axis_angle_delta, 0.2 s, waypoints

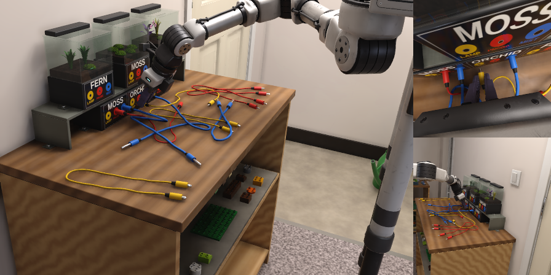R 810 8 45, 49 -1 -87, -1 -100 0, 12. Camera 166 1032 525, 35 -83 -44, -91 -42 5

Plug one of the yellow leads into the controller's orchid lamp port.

position: 1.7 -0.1 0.0; rotation: -0.08 -0.62 0.78 1.3; gripper: 0.0
